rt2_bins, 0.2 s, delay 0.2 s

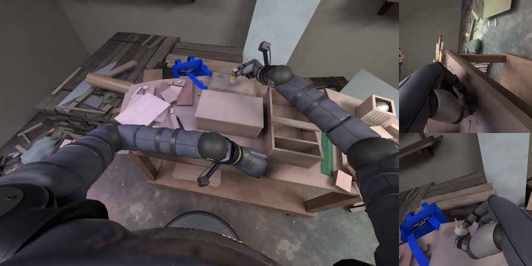R 740 -26 913, 25 78 -57, 95 -31 0, 4, tips 16 34 124, 16 62 125, 6 45 62, -10 43 56, -22 42 51. L 366 -121 820, 56 -26 -79, 42 91 0, 3, tips 15 -34 125, 16 -61 126, 6 -44 74, -10 -41 66, -21 -39 59. Camera 120 14 1317, 56 11 -82, 19 -98 0

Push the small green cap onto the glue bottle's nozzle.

0 127 128 125 126 127 128 255 128 128 128 128 128 128 128 128 128 128 128 128 128 128 128 129 131 134 128 129 129 255 128 126 127 128 130 127 128 128 127 128 128 127 128 128 127
